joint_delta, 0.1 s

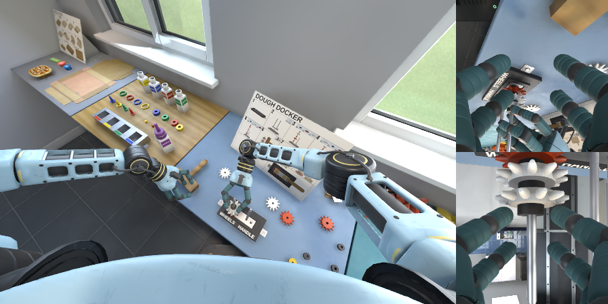R joints 61 12 -101 60 -54 89 -33, 296 -5 100, -82 24 -51, -28 -96 0, 31, tips 18 -24 131, 19 24 131, -19 23 131, -19 -23 131. L joints 86 69 -123 123 -94 40 47, 343 181 120, 0 -42 -91, 100 0 0, 36, tips 19 26 132, 19 -26 131, -19 -25 131, -19 26 131. Torso joints 815. Base. Camera 125 6 703, 56 4 -83, 6 -100 0

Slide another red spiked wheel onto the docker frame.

R505503502504502504503499t500499500i500501500m500500500r500500500 L495469505492489494531514t500510499i500489500m500489500r500511500 B500500500
